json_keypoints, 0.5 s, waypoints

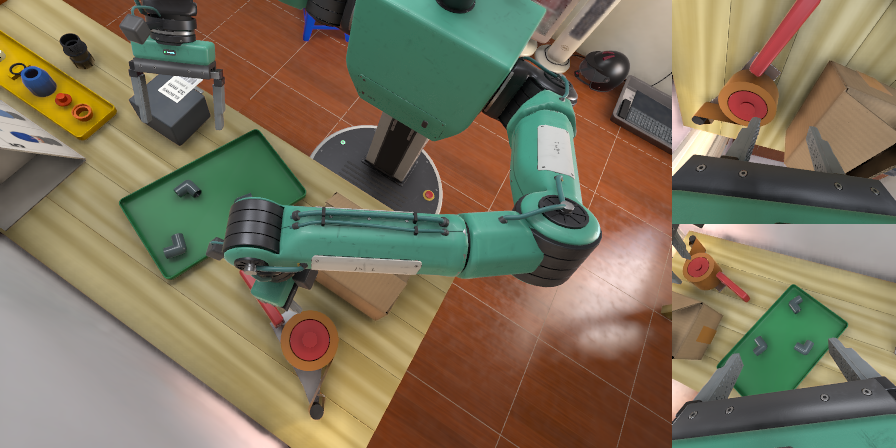R 529 -263 227, 49 29 -82, 51 -86 -1, 110. L 637 62 141, -7 32 -94, -98 -19 0, 59. Base. Camera 751 117 767, -37 -11 -92, -54 83 12
{"right": {"points": [470.5, -297.9, 326.1, 495.9, -206.9, 227.7, 561.7, -318.7, 226.9]}, "left": {"points": [644.8, 23.4, 253.8, 597.6, 54.7, 140.7, 675.6, 70.1, 140.4]}, "base": [0.0, 0.0, 0.000]}

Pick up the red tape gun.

{"right": {"points": [470.4, -297.7, 326.1, 495.9, -206.7, 227.7, 561.7, -318.5, 226.8]}, "left": {"points": [655.3, -35.8, 221.9, 639.3, 49.2, 129.7, 716.1, 28.9, 131.9]}, "base": [-0.1, -0.2, 0.000]}
